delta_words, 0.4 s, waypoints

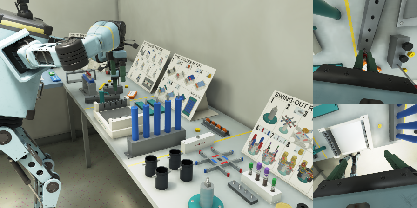R -174 415 1353, 0 100 0, 45 0 -89, 110. L -251 628 1784, -1 100 1, -17 -1 99, 11. Base. Camera 1508, 0 38 93, 100 0 0

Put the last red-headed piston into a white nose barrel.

R down 1 tipaway 0 L left 40 up 70 away 30 cw 12 close 11 B500500500
